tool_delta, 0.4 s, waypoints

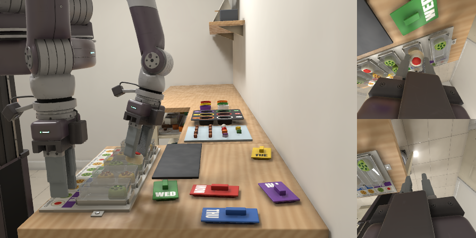R -210 221 599, 0 100 0, -9 0 -100, 28. L -115 235 859, -29 96 -7, -51 -21 -83, 37. Base. Camera 330, -1 18 98, 100 4 0

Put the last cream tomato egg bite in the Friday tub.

R500500500 L490554518524514558498 B500500500
